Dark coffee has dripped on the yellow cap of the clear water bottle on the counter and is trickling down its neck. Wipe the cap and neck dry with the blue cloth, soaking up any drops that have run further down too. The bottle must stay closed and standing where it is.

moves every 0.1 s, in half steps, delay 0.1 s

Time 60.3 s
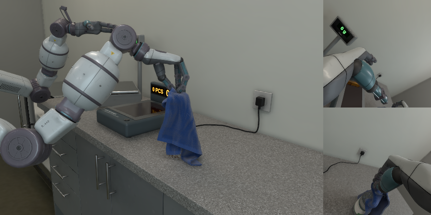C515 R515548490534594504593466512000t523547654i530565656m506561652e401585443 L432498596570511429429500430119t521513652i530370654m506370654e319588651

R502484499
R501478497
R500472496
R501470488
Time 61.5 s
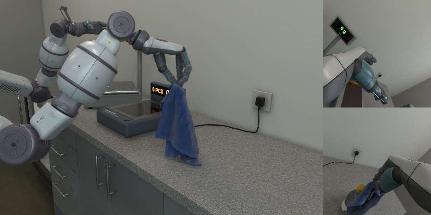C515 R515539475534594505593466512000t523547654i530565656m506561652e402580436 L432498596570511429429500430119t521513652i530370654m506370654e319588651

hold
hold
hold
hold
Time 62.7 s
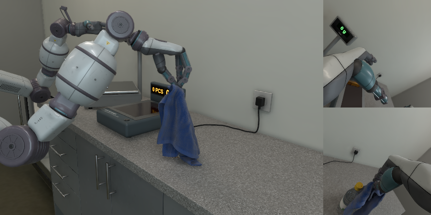C515 R514539474534594504593466512000t523547654i530565656m506561652e401580435 L432498596570511429429500430119t521513652i530370654m506370654e319588651

hold
hold
hold
hold
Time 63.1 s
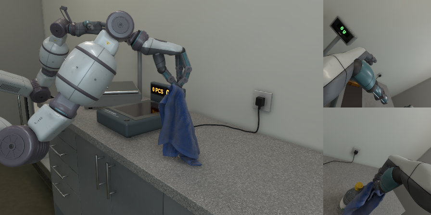C515 R515539474534594504593466512000t523547654i530565656m506561652e401580435 L432498596570511429429500430119t521513652i530370654m506370654e319588651

hold
hold
hold
hold
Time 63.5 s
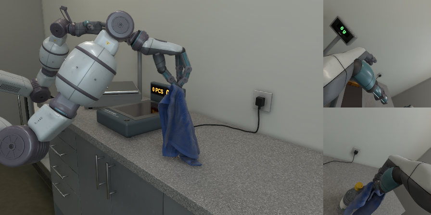C515 R515539474534594504593466512000t523547654i530565656m506561652e401580435 L432498596570511429429500430119t521513652i530370654m506370654e319588651

hold
hold
hold
hold
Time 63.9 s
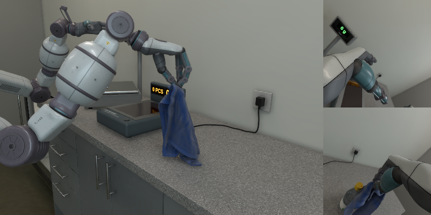C515 R515539474534594504593466512000t523547654i530565656m506561652e401580435 L432498596570511429429500430119t521513652i530370654m506370654e319588651

hold
hold
hold
hold
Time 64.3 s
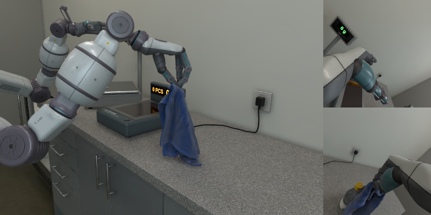C515 R515539474534594504593466512000t523547654i530565656m506561652e401580435 L432498596570511429429500430119t521513652i530370654m506370654e319588651

hold
hold
hold
R503502516
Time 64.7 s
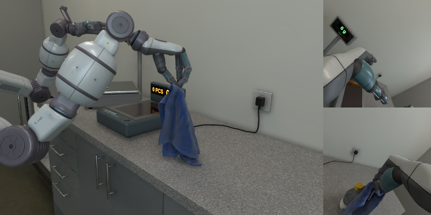C515 R515539474534594504593466512000t523547654i530565656m506561652e401580435 L432498596570511429429500430119t521513652i530370654m506370654e319588651

R505502533
R507504548
R507504548
R505508542
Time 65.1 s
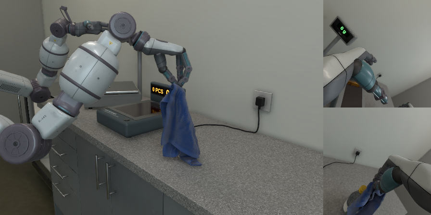C515 R516540482534594504593466512000t523547654i530565656m506561652e402580440 L432498596570511429429500430119t521513652i530370654m506370654e319588651

R500510533
R496516524
R496520520
R499524512
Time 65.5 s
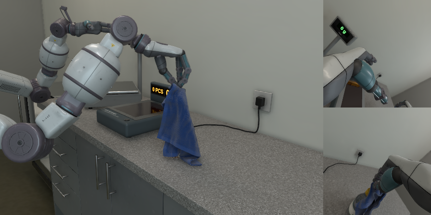C515 R515543487534594504593466512000t523547654i530565656m506561652e402582443 L432498596570511429429500430119t521513652i530370654m506370654e319588651

R499524503
R501522497
R500518496
R501518497
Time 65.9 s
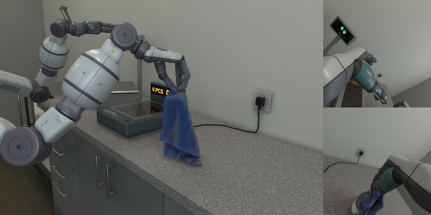C515 R515547488534594504593466512000t523547654i530565656m506561652e401585442 L432498596570511429429500430119t521513652i530370654m506370654e319588651

R501518497
hold
hold
R502510499
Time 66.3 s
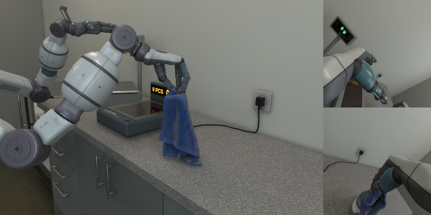C515 R515548487534594504593465512000t523547654i530565656m506561652e400586442 L432498596570511429429500430119t521513652i530370654m506370654e319588651

hold
hold
hold
hold
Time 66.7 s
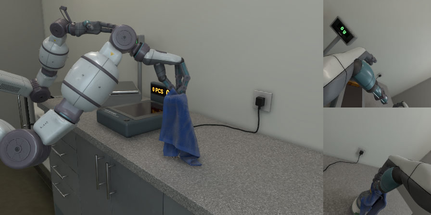C515 R515548487534594504593465512000t523547654i530565656m506561652e400586442 L432498596570511429429500430119t521513652i530370654m506370654e319588651

hold
R502502499
R502494499
R502486499
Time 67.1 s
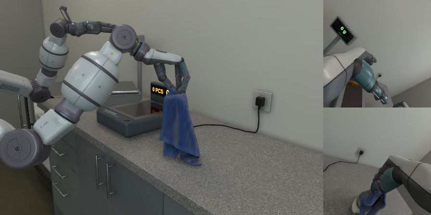C515 R515547487534594504593466512000t523547654i530565656m506561652e401585442 L432498596570511429429500430119t521513652i530370654m506370654e319588651

R502480499
R500474491
R499472480
R498480463
